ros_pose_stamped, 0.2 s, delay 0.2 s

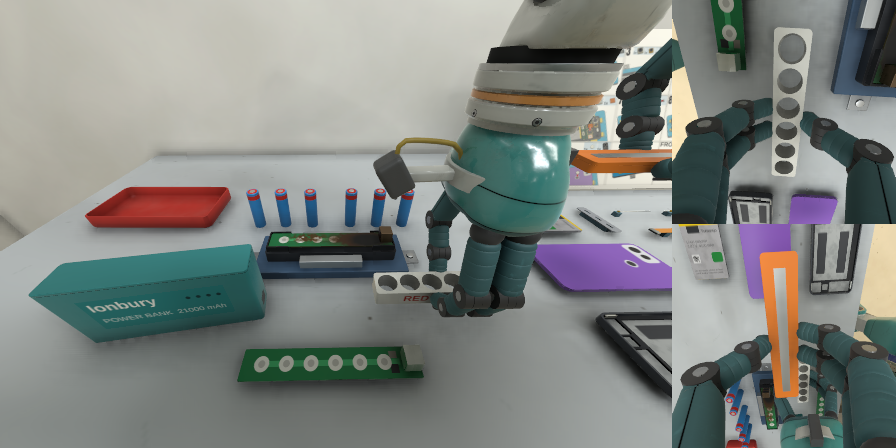R 367 -263 170, -1 1 -100, -100 -2 1, 18, tips 0 -18 145, 12 17 146, -12 17 146. L 328 -110 54, -4 0 -100, 100 1 -4, 18, tips 0 21 144, 12 -15 146, -12 -15 146. Base. Head 0 38. Camera 191 0 236, 79 0 -62, 0 -100 0
right_pose: {position: {x: 0.3668, y: -0.2632, z: 0.1705}, orientation: {x: 0.713, y: -0.702, z: -0.005, w: 0.000}}
right_gripper: {position: 0.0184}
right_thumb: {thumb_x: 0.0000, thumb_y: -0.0181, thumb_z: 0.1453}
right_index: {index_x: 0.0115, index_y: 0.0174, index_z: 0.1455}
right_middle: {middle_x: -0.0115, middle_y: 0.0174, middle_z: 0.1455}
left_pose: {position: {x: 0.3283, y: -0.1095, z: 0.0544}, orientation: {x: -0.703, y: -0.711, z: 0.014, w: 0.012}}
left_gripper: {position: 0.0185}
left_thumb: {thumb_x: 0.0000, thumb_y: 0.0209, thumb_z: 0.1443}
left_index: {index_x: 0.0115, index_y: -0.0146, index_z: 0.1464}
left_middle: {middle_x: -0.0115, middle_y: -0.0146, middle_z: 0.1458}
base: {forward: 0.0000, left: 0.0000, turn_left: 0.000}
head: {pan: -0.002, tilt: 0.664}

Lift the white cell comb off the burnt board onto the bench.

right_pose: {position: {x: 0.3669, y: -0.2630, z: 0.1706}, orientation: {x: 0.713, y: -0.702, z: -0.006, w: 0.000}}
right_gripper: {position: 0.0038}
right_thumb: {thumb_x: 0.0000, thumb_y: 0.0128, thumb_z: 0.1293}
right_index: {index_x: 0.0115, index_y: -0.0063, index_z: 0.1347}
right_middle: {middle_x: -0.0115, middle_y: -0.0063, middle_z: 0.1346}
left_pose: {position: {x: 0.3255, y: -0.1130, z: 0.0194}, orientation: {x: -0.703, y: -0.711, z: 0.015, w: 0.010}}
left_gripper: {position: 0.0038}
left_thumb: {thumb_x: 0.0000, thumb_y: -0.0080, thumb_z: 0.1291}
left_index: {index_x: 0.0115, index_y: 0.0102, index_z: 0.1347}
left_middle: {middle_x: -0.0115, middle_y: 0.0082, middle_z: 0.1346}
base: {forward: -0.0002, left: 0.0000, turn_left: 0.000}
